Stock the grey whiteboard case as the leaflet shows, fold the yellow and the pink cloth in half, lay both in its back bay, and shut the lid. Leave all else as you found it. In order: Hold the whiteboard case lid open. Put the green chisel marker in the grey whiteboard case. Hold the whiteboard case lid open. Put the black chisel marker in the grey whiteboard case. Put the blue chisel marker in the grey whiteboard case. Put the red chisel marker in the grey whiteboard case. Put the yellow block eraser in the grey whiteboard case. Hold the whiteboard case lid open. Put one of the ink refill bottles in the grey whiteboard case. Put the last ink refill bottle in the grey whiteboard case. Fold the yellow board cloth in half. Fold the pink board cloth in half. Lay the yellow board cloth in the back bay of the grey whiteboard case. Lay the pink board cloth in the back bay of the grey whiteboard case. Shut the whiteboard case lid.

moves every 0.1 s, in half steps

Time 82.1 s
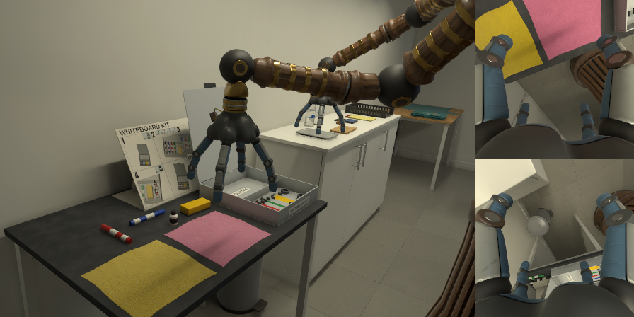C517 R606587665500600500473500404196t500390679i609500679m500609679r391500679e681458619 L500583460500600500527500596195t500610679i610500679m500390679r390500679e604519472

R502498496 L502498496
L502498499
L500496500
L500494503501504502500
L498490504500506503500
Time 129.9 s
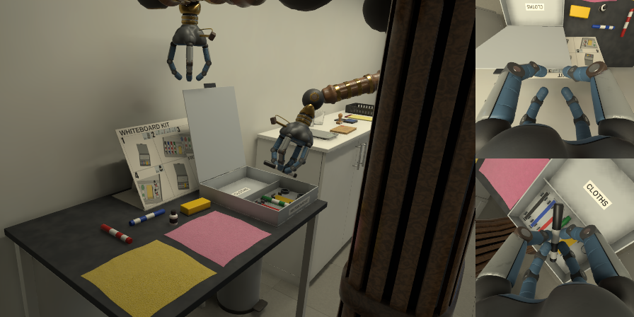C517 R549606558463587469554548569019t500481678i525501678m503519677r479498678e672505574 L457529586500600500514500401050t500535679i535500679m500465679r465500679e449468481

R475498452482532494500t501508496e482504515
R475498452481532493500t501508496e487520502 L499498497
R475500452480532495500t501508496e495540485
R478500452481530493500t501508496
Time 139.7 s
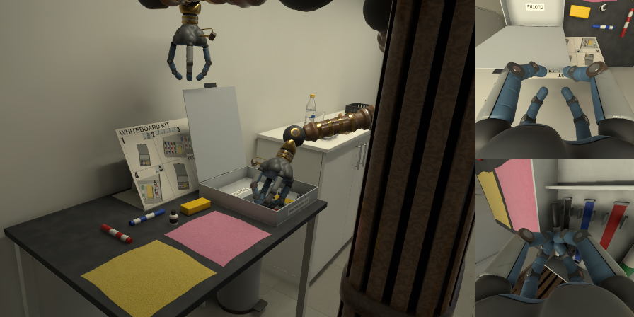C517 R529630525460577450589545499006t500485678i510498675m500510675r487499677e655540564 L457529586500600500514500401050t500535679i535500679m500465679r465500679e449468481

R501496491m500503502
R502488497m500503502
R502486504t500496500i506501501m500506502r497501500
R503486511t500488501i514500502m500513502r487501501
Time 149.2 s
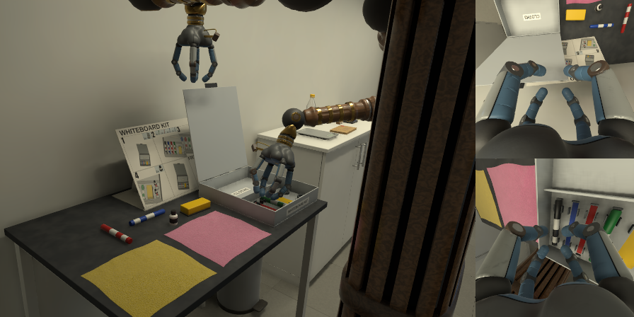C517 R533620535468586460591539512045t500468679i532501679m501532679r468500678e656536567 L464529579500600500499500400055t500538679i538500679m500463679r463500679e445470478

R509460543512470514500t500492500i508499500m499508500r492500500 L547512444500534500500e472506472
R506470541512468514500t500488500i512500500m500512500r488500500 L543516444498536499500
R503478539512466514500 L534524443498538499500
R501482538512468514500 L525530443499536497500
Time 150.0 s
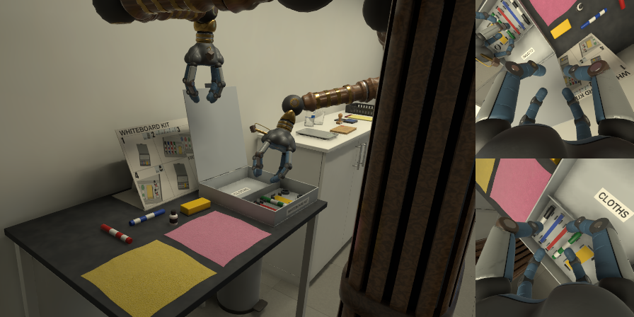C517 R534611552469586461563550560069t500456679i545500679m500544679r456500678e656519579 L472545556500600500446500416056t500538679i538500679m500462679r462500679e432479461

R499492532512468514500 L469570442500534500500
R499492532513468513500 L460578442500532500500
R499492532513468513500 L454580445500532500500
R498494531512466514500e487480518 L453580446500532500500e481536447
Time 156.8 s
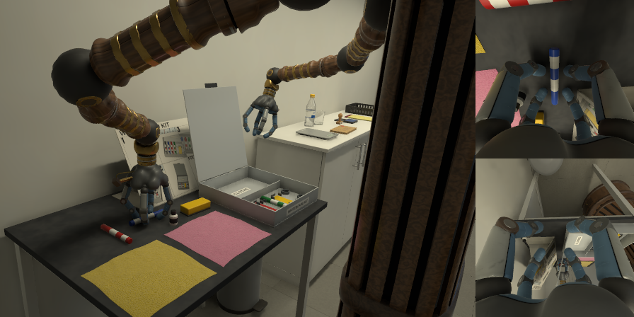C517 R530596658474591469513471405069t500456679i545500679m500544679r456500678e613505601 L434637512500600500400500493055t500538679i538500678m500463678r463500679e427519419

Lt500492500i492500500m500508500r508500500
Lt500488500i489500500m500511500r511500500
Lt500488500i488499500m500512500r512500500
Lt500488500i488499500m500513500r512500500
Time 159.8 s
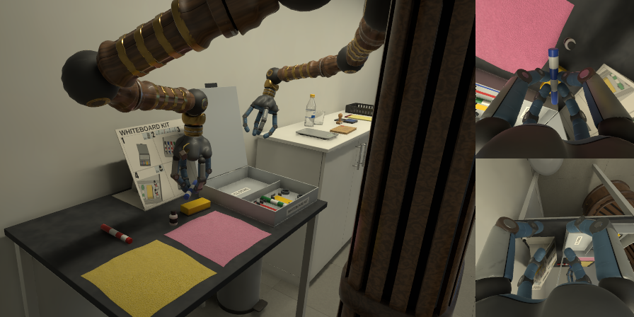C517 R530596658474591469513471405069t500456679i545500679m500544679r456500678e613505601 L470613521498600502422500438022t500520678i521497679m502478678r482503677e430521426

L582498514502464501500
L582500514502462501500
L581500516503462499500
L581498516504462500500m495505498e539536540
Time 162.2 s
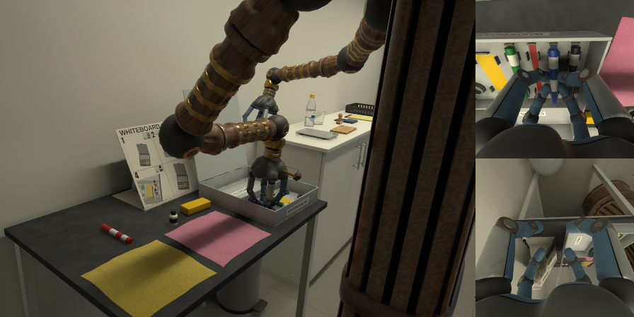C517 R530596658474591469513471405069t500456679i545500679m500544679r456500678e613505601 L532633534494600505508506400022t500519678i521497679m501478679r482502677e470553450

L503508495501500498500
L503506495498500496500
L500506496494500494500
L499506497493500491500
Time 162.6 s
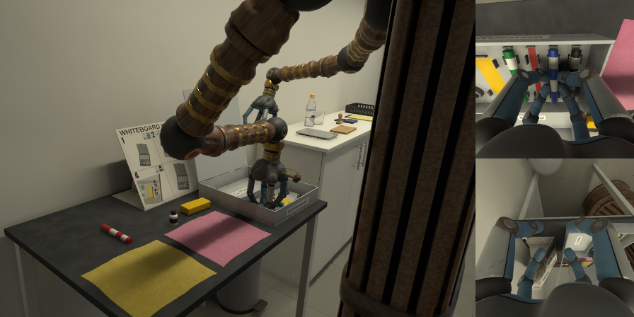C517 R530596658474591469513471405069t500456679i545500679m500544679r456500678e613505601 L532634534496600503508503400022t500519678i521497679m501478679r482502677e471554450

L498504499493500491500t500493496i490504495m496505498r505496498
L498502499t500498498i496502498m499502499r502498499
Lt500501500i501500500m500499500r499500500
Lt500502500i501501500m500499500
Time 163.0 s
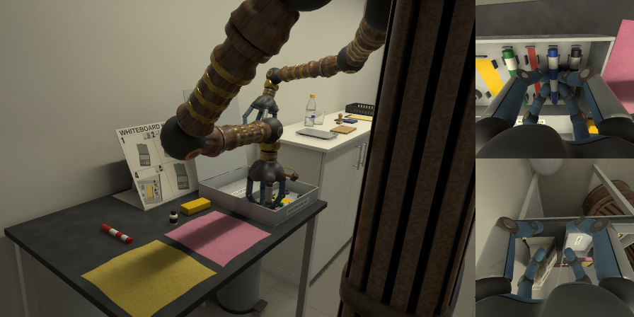C517 R530596658474591469513471405069t500456679i545500679m500544679r456500678e613505601 L532635534500600500508500400024t500520678i522496679m502477679r481503677e471554450

Lt500502500i502501500m499498500r498500500
Lt500503500i502501500m499497500r497499500
Lt500506500i507502499m499494499r493499500
Lt500507501i508503499m499493500r491498501
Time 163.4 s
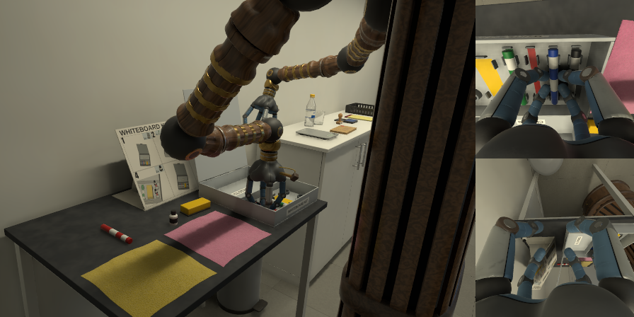C517 R530596658474591469513471405069t500456679i545500679m500544679r456500678e613505601 L532635534500600500508500400030t500524678i525497679m502474679r478502677e471554450

Li505503500m499496500
hold
Lt500502500r496499501
Lr496499502
hold
Lt500502501
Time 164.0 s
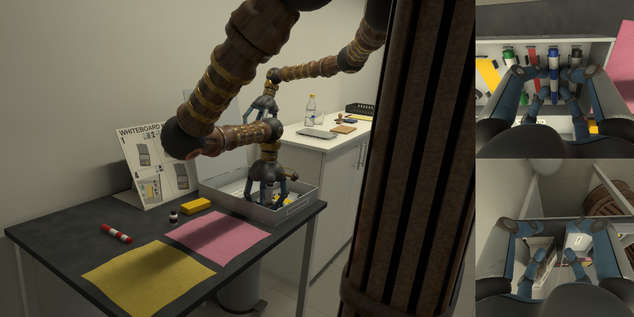C517 R530596658474591469513471405069t500456679i545500679m500544679r456500678e613505601 L532635534500600500508500400039t500529678i530500679m501470679r471499678e471554450

Lr497501501
Lr497501501
Lt500502501
Lr497502501
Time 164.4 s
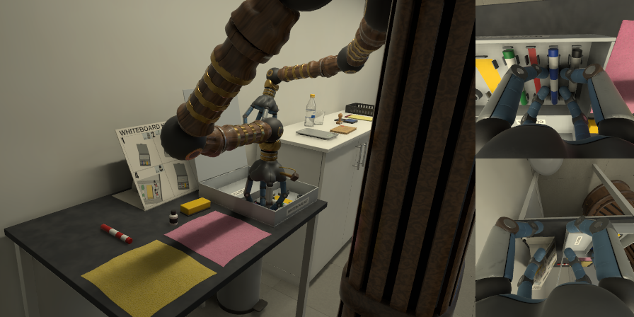C517 R530596658474591469513471405069t500456679i545500679m500544679r456500678e613505601 L532635534500600500508500400040t500529678i530500679m501470679r471499679e471554450

hold
L500486496t500502501
L499466495
L491442492t500502501e480482507
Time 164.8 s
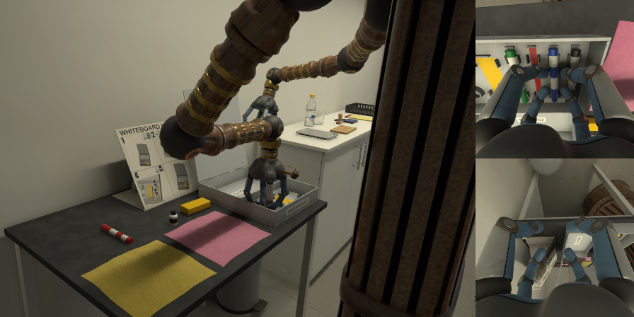C517 R530596658474591469513471405069t500456679i545500679m500544679r456500678e613505601 L532632534500600500508500400041t500531679i530500679m501470679r469501679e470554450

L478422489m499500500r500499500e468474502
L456420481t500505500i506500500m499494501r495499500e459476487
L435434468498498499500t500507499i508500499m500493500r494499499e449480468
L417454460i507500500
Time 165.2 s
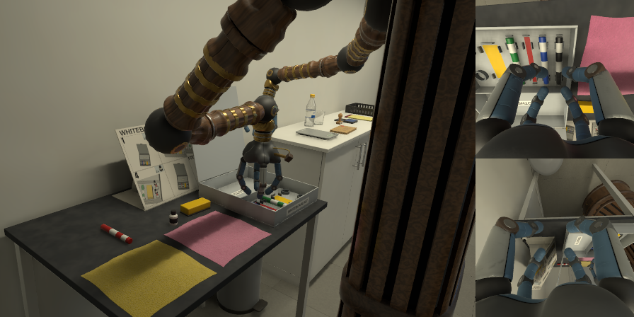C517 R530596658474591468513471405069t500456679i545500679m500544679r456500678e613505601 L523617530500600501508501400050t500535679i534500679m500466679r465500679e461549445

L407476456
L404490454499498502500m500498500
L401496455e454484436
L403498456e454480436
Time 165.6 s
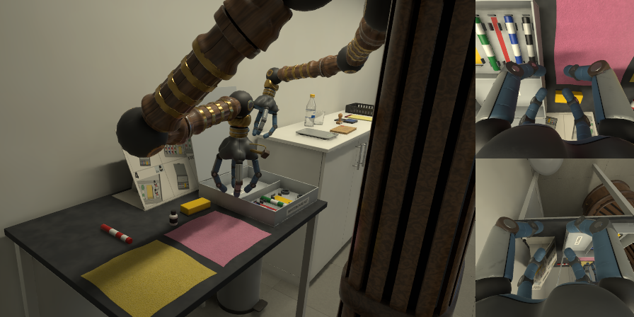C517 R530596658474591469513471405069t500456679i545500679m500544679r456500678e613505601 L502613521500600501509501400056t500538679i537500679m500462679r463500678e450547430

L403500456498498499500e461482437
L404500454e463482436
L404498454499498502500e468480437
L404498454499498502500e473478440
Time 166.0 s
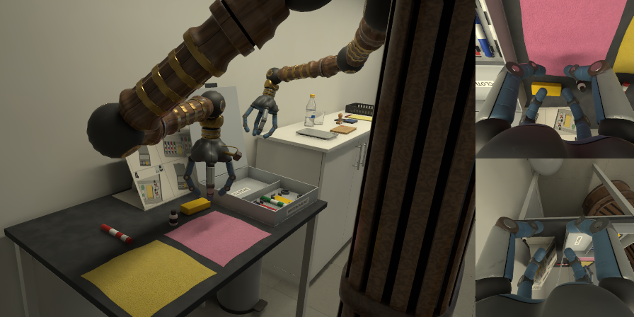C517 R530596658474591469513471405069t500456679i545500679m500544679r456500678e613505601 L481613512500600501510501401056t500538679i537500679m500462679r462500678e442543414

L404500454e474476442
L404500454500498500500e475476444
L403498456
L403498456500498500500
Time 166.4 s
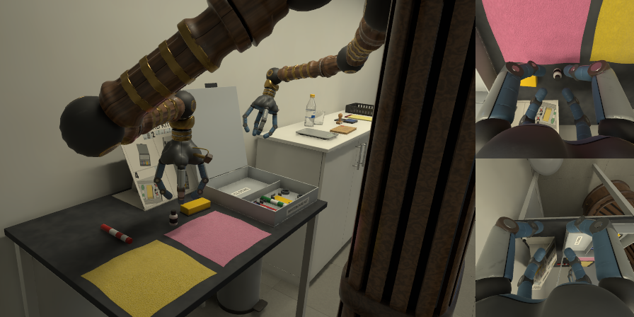C517 R530596658474591469513471405069t500456679i545500679m500544679r456500678e613505601 L463614504501600501512501401056t500538679i537500679m500462679r462500678e437538400

L403498456499498502500
L405498455499498502500
L404498454e484474460
L402504453500498500500e486474464
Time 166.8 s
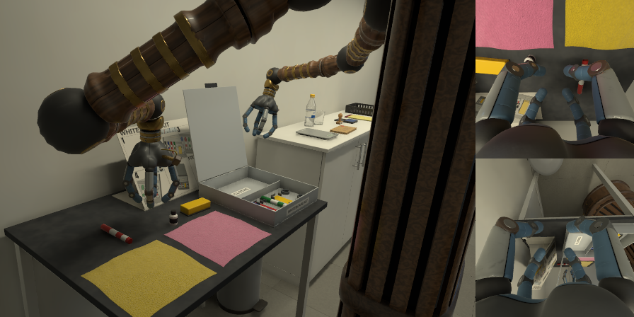C517 R530596658474591469513471405069t500456679i545500679m500544679r456500678e613505601 L439613493500600500513500401056t500538679i537500679m500462679r462500678e434533389

L405510455500498500500e491478469
L412522460
L425540465500498500500
L450548475
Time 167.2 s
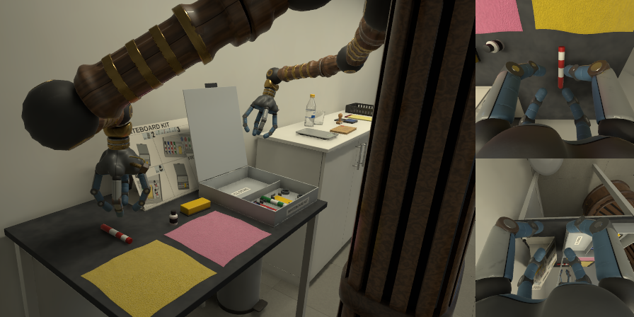C517 R530596658474591469513471405069t500456679i545500679m500544679r456500678e613505601 L419619485501600500514500401056t500538679i537500679m500462679r462500679e433531382

L478544487
L496530495501500503500
L501512498
hold
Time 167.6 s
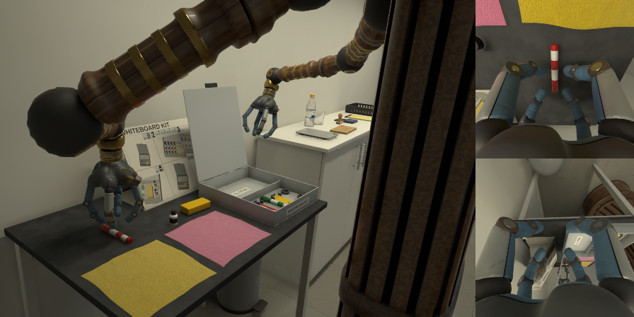C517 R530596658474591469513471405069t500456679i545500679m500544679r456500678e613505601 L416626483501600500514500401056t500538679i537500679m500462679r462500679e435533382

hold
hold
L500502496
L502516497
L501530498
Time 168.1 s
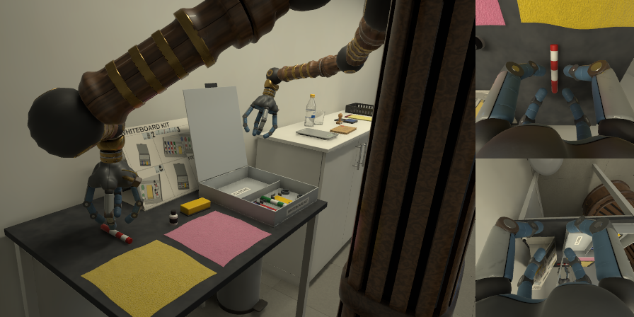C517 R530596658474591469513471405069t500456679i545500679m500544679r456500678e613505601 L416627483500600500514500401056t500538679i537500679m500462679r462500679e435534383

L503540499e504510516
L503542499
L501538498
L500530496
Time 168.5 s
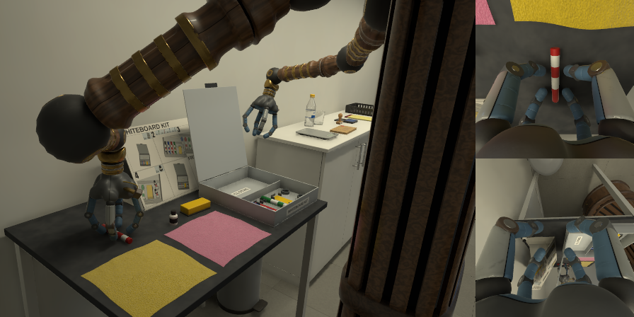C517 R530596658474591469513471405069t500456679i545500679m500544679r456500678e613505601 L417636484500600500514500401056t500538679i537500679m500462679r462500679e437536385

L502516497
hold
Lt500495500i495500500m500505500r505500500
Lt500490500i489500500m500511500r510500500
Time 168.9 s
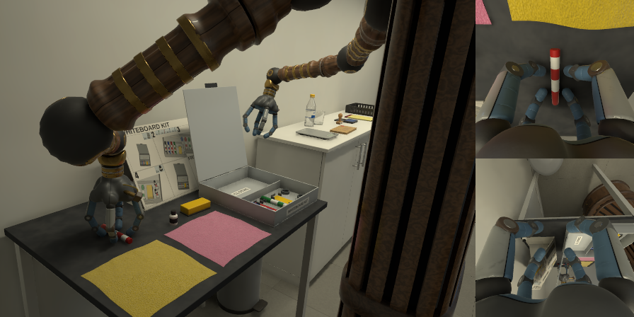C517 R530596658474591469513471405069t500456679i545500679m500544679r456500678e613505601 L417637484500600500514500401056t500538679i537500679m500462679r462500678e437537385

Lt500489500i488500500m500512500r511500500
Lt500488500i487500500m500512500r512500500
Lt500489500i486500499m500511500r512500500
Lt500499500i494500498m500503499r503500499
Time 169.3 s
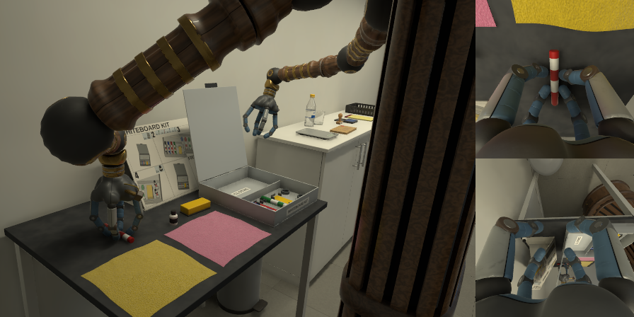C517 R530596658474591469513471405069t500456679i545500679m500544679r456500678e613505601 L418637484502600501514500401028t500523679i531500681m500475680r475500679e437537385

Lt500498498i489500495m500507496r506500497
Lt500496496i486500493m499511493r508500494
Li486500494r509499495
Li491500496
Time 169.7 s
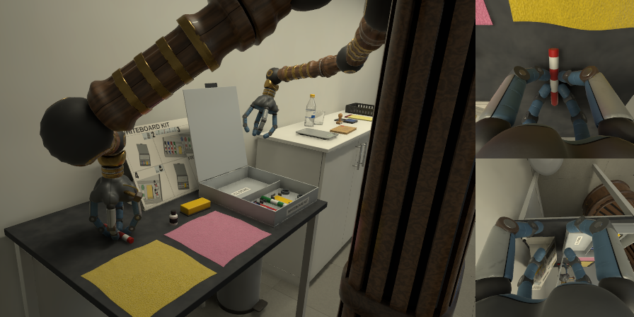C517 R530596658474591469513471405069t500456679i545500679m500544679r456500678e613505601 L417638484501600500514500401024t500522677i524499677m502478677r479501677e438537385

Li493501497
L498504496i493502497m497509496
Lt500496498
L498492496
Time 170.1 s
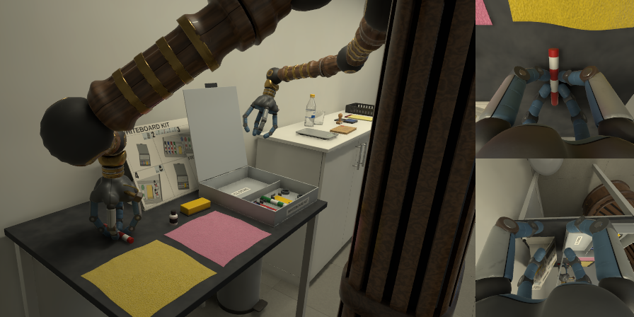C517 R530596658474591469513471405069t500456679i545500679m500544679r456500678e613505601 L417638484501600500514500401024t500522677i524499677m502479677r479502677e437537385

L498472496
L507444500
L518418506i493503497m496508496r507496497e480470495
L537410513
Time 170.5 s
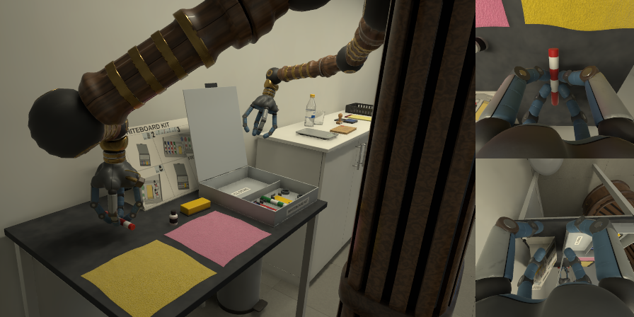C517 R530596658474591469513471405069t500456679i545500679m500544679r456500678e613505601 L419624485500600500514500401024t500522677i523499677m501479677r479502677e435534383

L558420523500502500500
L577444534
L589468541500502500500
L596486546502502501500e504514549
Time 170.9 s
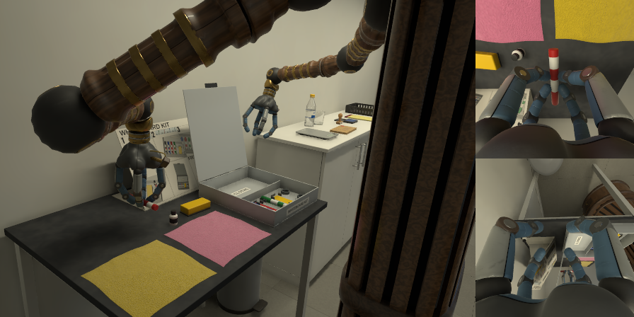C517 R530596658474591469513471405069t500456679i545500679m500544679r456500678e613505601 L436614493499600501513501401024t500522677i523499677m501479677r479502677e434533387

L597496544i494504497r507495496e506516552
L598498542
L600500543502500501500
L597498544502502501500
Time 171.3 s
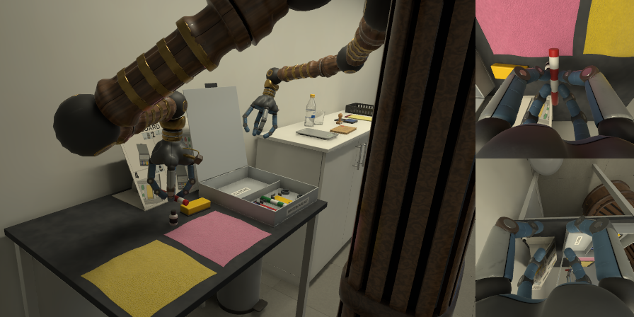C517 R530596658474591469513471405069t500456679i545500679m500544679r456500678e613505601 L458614503498600502513502401024t500522677i523500677m501479677r479501677e437538398

L599500545502502501500
L597500544e520520572
L600500543502502501500t500495498i494505497m495508496e522518573
L596498543e529518573
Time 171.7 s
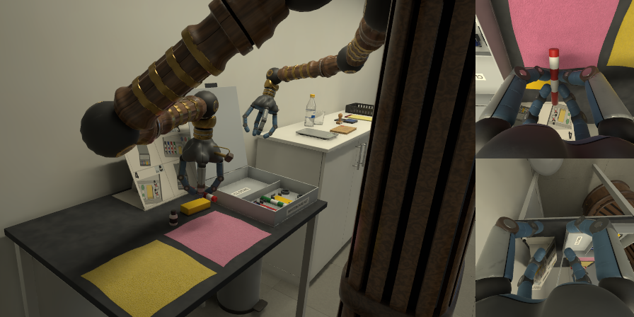C517 R530596658474591469513471405069t500456679i545500679m500544679r456500678e613505601 L479614514497600502511502401024t500522677i523500677m501479677r479502677e441542413

L598498542502502501500e533518573
L597498544503502502500e537518575
L597498544e540516577
L598500542i495505497r508494496e543514577
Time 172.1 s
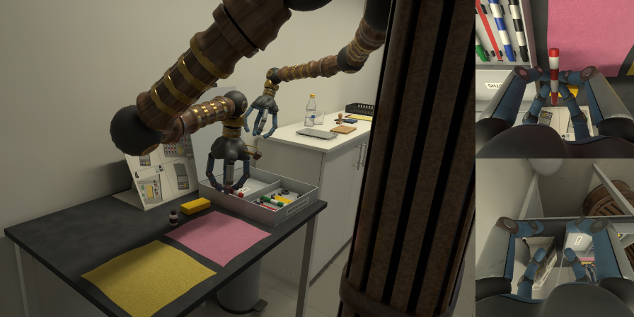C517 R530596658474591469513471405069t500456679i545500679m500544679r456500678e613505601 L500613524496600503511503401024t500522677i523500677m501479677r479501677e449546429

L597500544503500502500e546510579
L597498544503502502500e550508576
L598500542e553504576
L596506543e557502573
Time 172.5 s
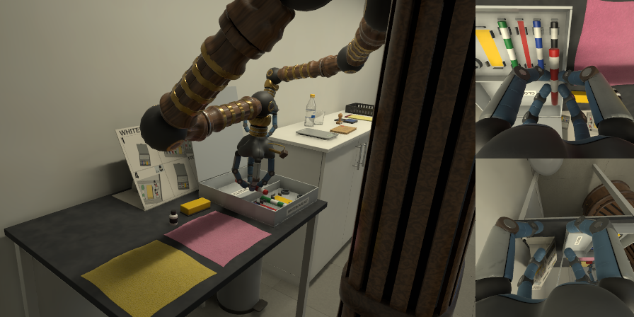C517 R530596658474591469513471405069t500456679i545500679m500544679r456500678e613505601 L522614534495600503510504401024t500522677i524500677m501479677r479501677e460548446

L594516542504502500500e561504569
L582536537e560506556
L565558527e554510539
L539564516
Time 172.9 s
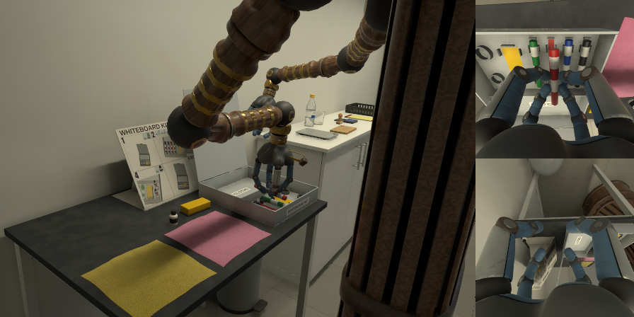C517 R530596658474591469513471405069t500456679i545500679m500544679r456500678e613505601 L538624542494600504509505401024t500522677i524500677m501479677r479501677e473549459

L516554505504500500500
L501534498
L499514497t499494497i495506498m494508496r509494495
L499502497500500500500
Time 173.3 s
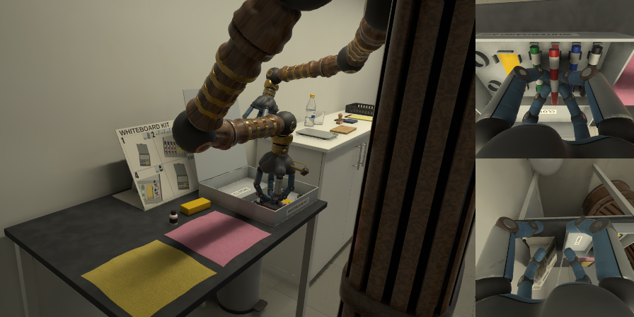C517 R530596658474591469513471405069t500456679i545500679m500544679r456500678e613505601 L539630542494600506509506401024t500522677i524500677m501479677r479501677e477552458

hold
hold
hold
L497504498500502500500
